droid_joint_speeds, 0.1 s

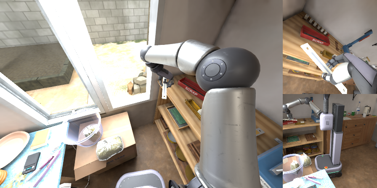R joints 141 8 24 76 -52 -97 134, 518 -191 936, 0 -3 -100, -30 -95 3, 18, tips 12 25 104, 20 55 105, 5 55 105, -8 36 47. Torso joints 608. Base. Head -7 46. Camera 131 -11 1282, 69 -8 -72, -12 -99 0

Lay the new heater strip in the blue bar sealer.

[0.01, 0.01, 0.00, 0.01, 0.00, 0.00, 0.00, 0.96, 0.000, 0.000, 0.000, 0.000, 0.000, 0.000, 0.000, 0.000, 0.000, 0.000, 0.000, 0.000, 0.000, 0.000, 0.000, -0.05, 0.00, 0.00]
